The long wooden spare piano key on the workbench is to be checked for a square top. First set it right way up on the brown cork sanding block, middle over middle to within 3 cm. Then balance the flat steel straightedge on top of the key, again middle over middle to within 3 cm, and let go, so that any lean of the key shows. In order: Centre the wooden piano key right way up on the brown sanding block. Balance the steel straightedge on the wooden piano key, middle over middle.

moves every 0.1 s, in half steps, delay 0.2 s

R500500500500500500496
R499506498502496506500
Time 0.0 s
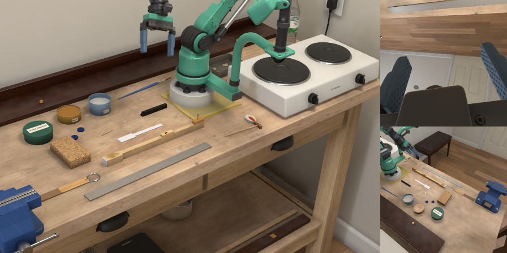C533 R479691624503582442581532549076

R500514494504488511493
R502526487505476522500
R500538481509466533489
R501546479512460538500
R501548479515456539497
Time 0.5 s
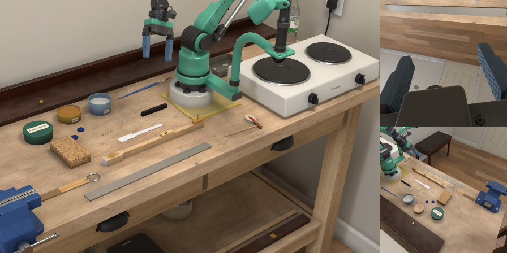C533 R479697621498584446565542563065

R501550477518452541500
R501550477517452539496
R501550477519452538500
R501548477520454536497
R501548477519452534500
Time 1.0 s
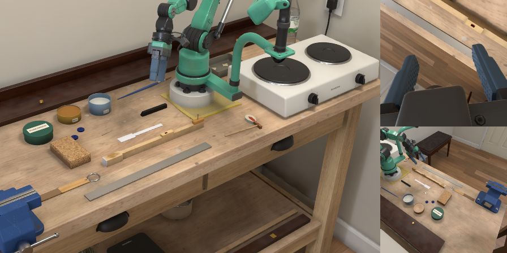C533 R480710615488589457515545588058

R501550477521450533496
R501552477523450532500
R501552477525452532497
R500556475526452529500
R499560477525454525496
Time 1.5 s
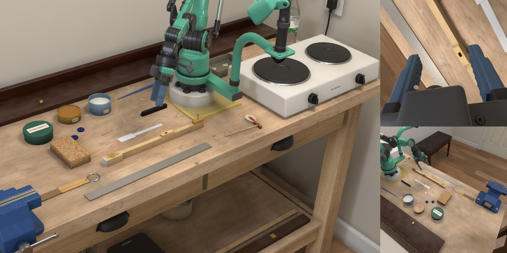C533 R480724608477592468462522590048

R498558482519464519500
R498550486513476513500
R498534492508488506500
hold
R500502500500500500500
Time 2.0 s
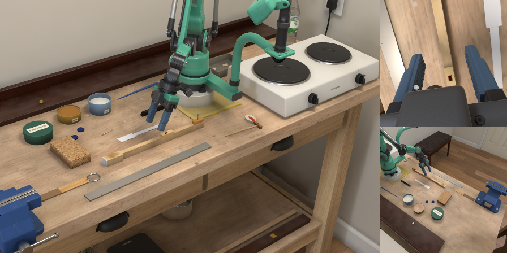C533 R479738604470592475436500576044

hold
hold
R499506498
R499518496
R497530497
R494540496
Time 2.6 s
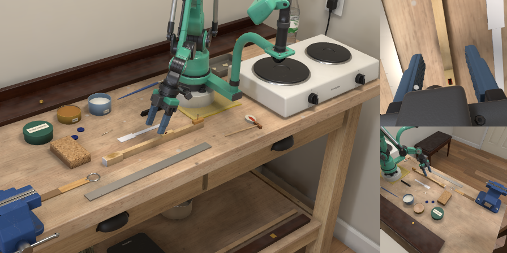C533 R479740603470592475436500576044

R494540496
R495530497
R497518499
R500508500
hold
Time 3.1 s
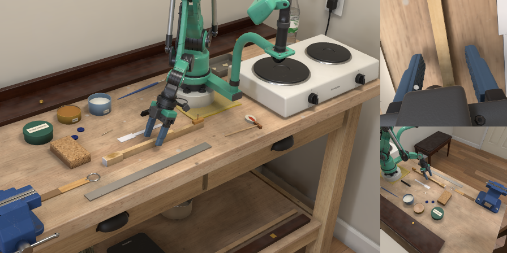C533 R478748602470592475436500576044

R500500500500500500460
R500500500500500500460
R500500500500500500460
R500500500500500500460
R500500500500500500479
hold
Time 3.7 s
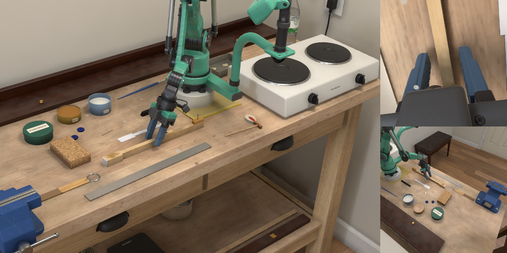C533 R478749602470592475436500576012

hold
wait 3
R500482500
R497462499
R491440497500502500500
R479428492500508500500
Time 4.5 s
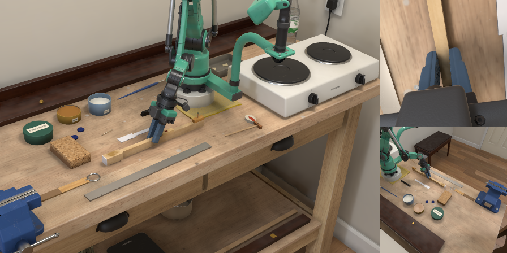C533 R478746602470592475436500576012

R449438485500516500500
R423462477500522500500
R409482473500526500500
R402494471500528500500
R402500471500528500500
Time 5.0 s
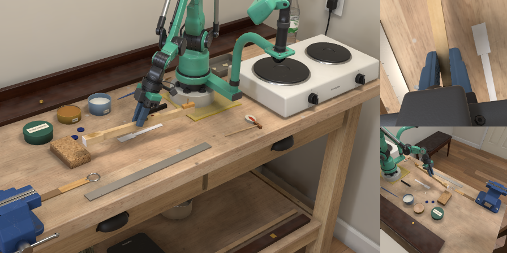C533 R462732598467592480449500586012

R401502469500530500500
R401500469500530500500
R402500471501528502500
R407504472499528503500
R416510475499526503500
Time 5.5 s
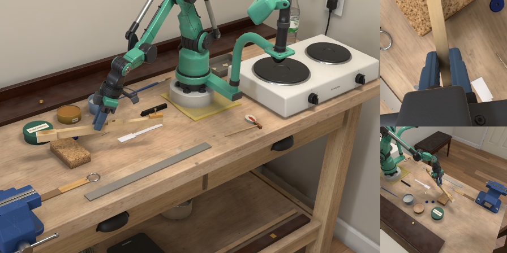C533 R436731590464593490473500596012

R444520483499516503500
R470528491499508503500
R488520496
hold
hold
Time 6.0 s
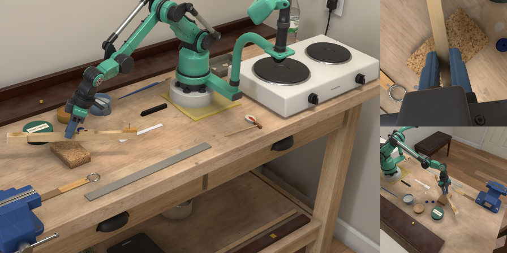C533 R422736586461592495487500599012

hold
R500512500
R500524500
R500524500
R500518500500500500537
R500510500
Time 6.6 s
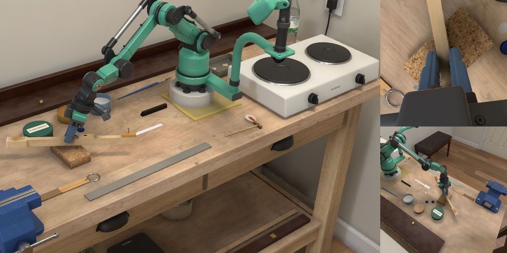C533 R422740586461592495487500599012

R500504500
hold
hold
hold
hold
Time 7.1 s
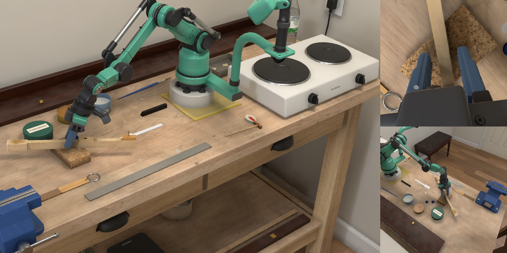C533 R422741586461592495487500599049

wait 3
R500482500
R504460499
R520442496500494500500
R542434493500488500500
R572452487500480500500
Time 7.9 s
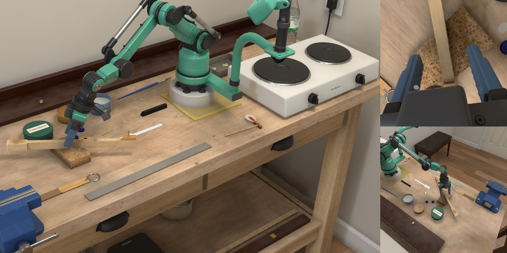C533 R423736586461592494486500599049

R593480482500472500500
R605494480500468500500
R605498480500470500500
R605500480498470501500
R607502480498468501500
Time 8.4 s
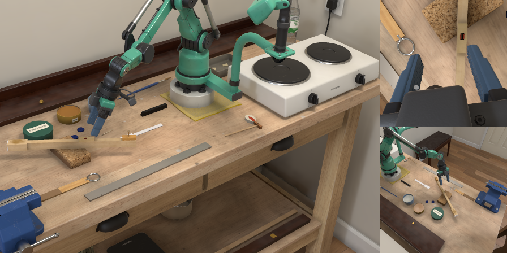C533 R445727581463592486464500593049

R605504480499470503500
R603512481499470504500
R587534484499474503500
R566556489499482503500
R536558494498490501500
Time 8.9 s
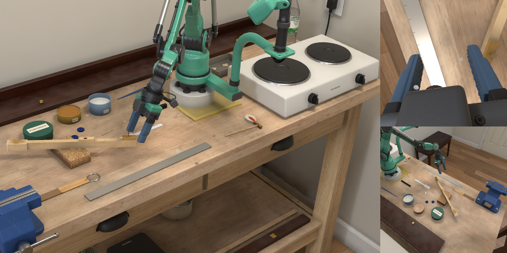C533 R473729576466591475439500580049

R514546498
R502526499
hold
hold
hold
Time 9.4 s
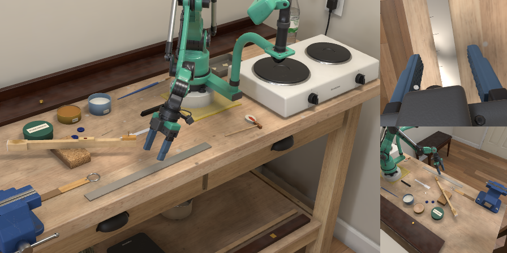C533 R480740575467590471434500575049

R497512499
R496526495
R494538494
R494542496
R494536496
R497524497
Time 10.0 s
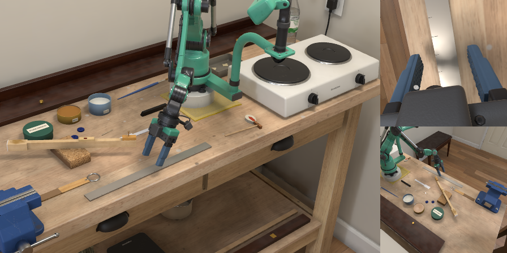C533 R479747574467590472435500576049

hold
R500502500
R500500500
R500500500500500500460
R500500500500500500460
R500500500500500500460
hold
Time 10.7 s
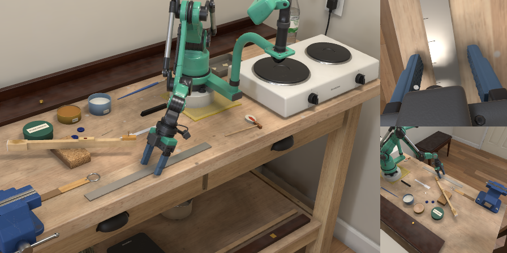C533 R479751574467590472435500576049

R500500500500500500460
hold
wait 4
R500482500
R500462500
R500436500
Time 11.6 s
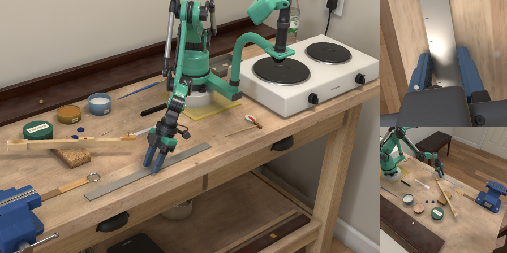C533 R479750574467590472435500576027

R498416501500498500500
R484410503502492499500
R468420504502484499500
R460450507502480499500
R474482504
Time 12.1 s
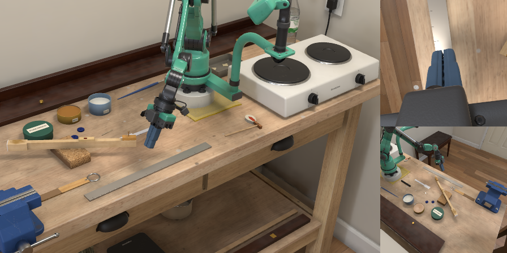C533 R475729574470591471430500571000

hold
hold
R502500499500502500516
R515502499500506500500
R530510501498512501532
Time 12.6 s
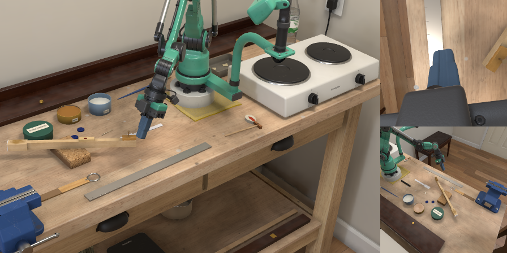C533 R472727575472591470427500568000

R536536501498514501500
R534560501498514501540
R521562501498510501523
R508548499
R502526499
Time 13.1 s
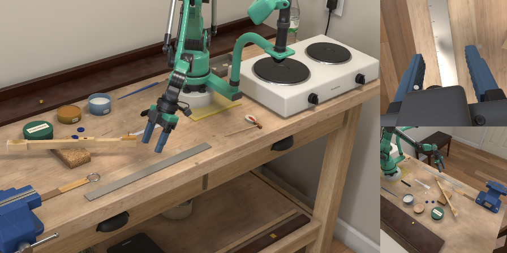C533 R480737575468590472434500576049

hold
hold
hold
R497512499
R497526497
R494538496
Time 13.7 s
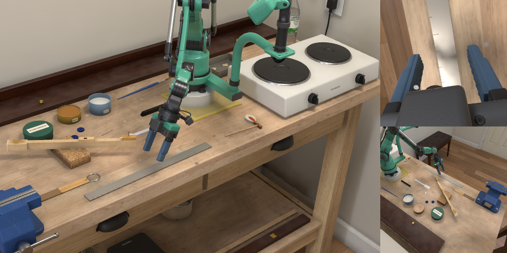C533 R480742575468590472435500576049

R494544496
R494534496
R497522497
R499512498
hold
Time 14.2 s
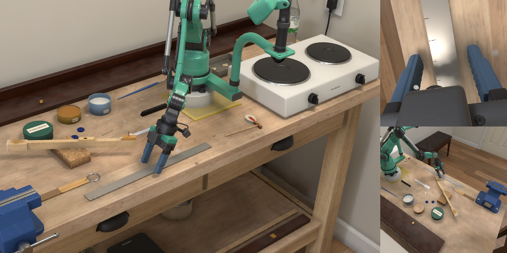C533 R479751574468590472435500576049

hold
R500498500500500500460
R500498500500500500460
R500500500500500500460
hold
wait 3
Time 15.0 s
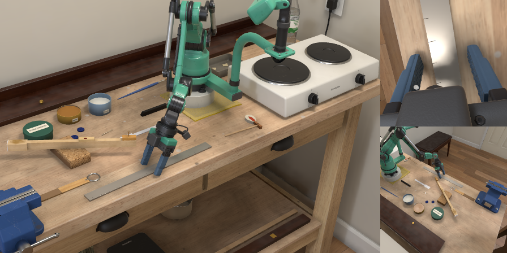C533 R479751574468590472435500576049

R500500500500500500462
hold
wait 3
R500482500
R500462500
R500436500
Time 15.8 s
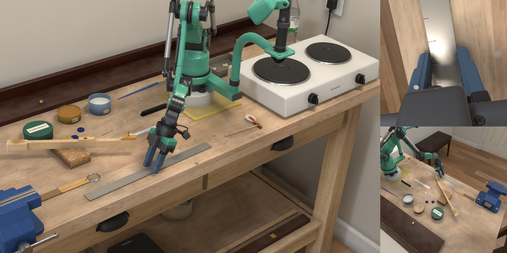C533 R479751574468590472435500576027

R498416501501498502500
R484412503502492499500
R466420507502484499500
R448446509502476499500
R436476510504468499500
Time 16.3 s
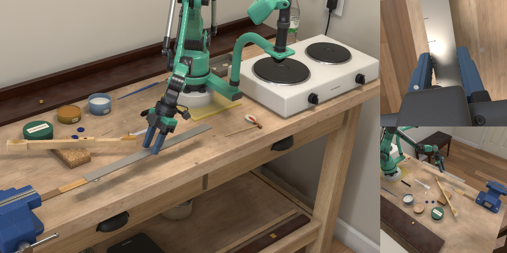C533 R476731574469591472432500573027

R430492512503466497500
R431498514503466497500
R428500513502464499500
R428500513500464500500
R428500513500464500500
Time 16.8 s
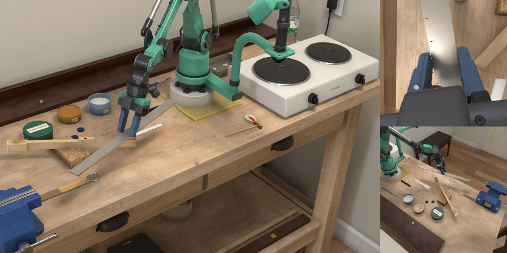C533 R459726577481592466413500549027

R431500514500464500500
R433500514498466501500
R430500512498466501500
R430500512498466501500
R433502514496466501500
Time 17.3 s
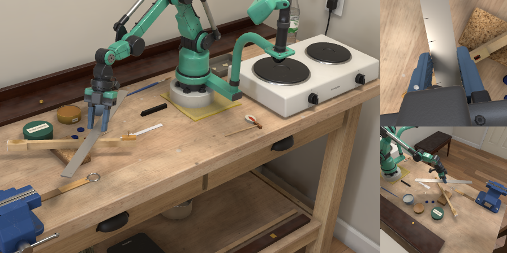C533 R440726581494592461402501518027

R435516513494466502500
R442530510494472502500
R463538508496482501500
R484538503
R498522501500498500500
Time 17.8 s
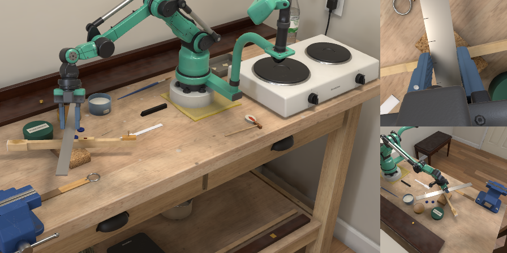C533 R423731584505590457401500488027

hold
R500500500
hold
R500500500
R500508500
R500516500
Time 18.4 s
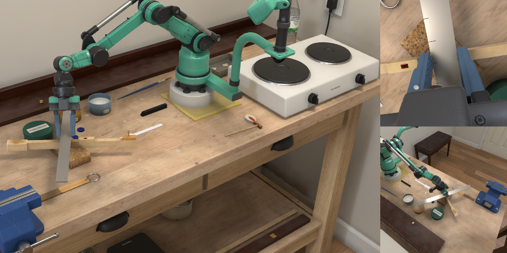C533 R422735584506590457401500486027

R498516501
R498512501
hold
R501502502
hold
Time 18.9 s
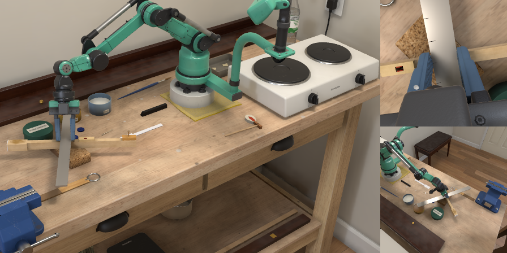C533 R422738584506590457401500486027

R500500500
R500500500500500500510
R500500500500500500508
hold
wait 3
R500498500
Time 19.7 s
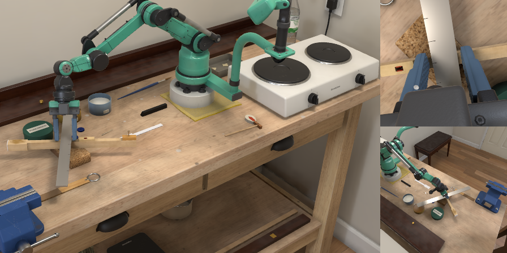C533 R422738584506590457401500486036

R500484500
R501466502500500500540
R504442513500500500540
R509426529500500500540
R514422544500500500540
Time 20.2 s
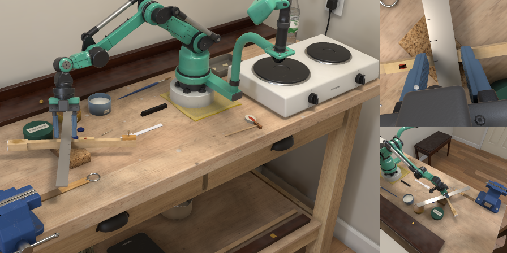C533 R422733585506590457401500486035

R517428551500500500528
R514444544
R511462528
R505480515
hold
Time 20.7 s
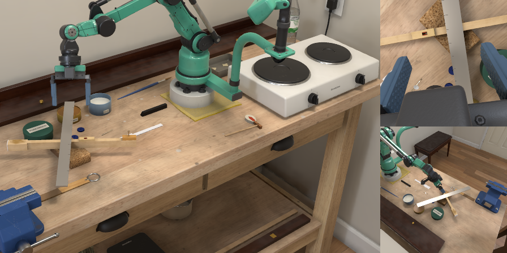C533 R426715596506590457401500487076

hold
hold
hold
hold
hold
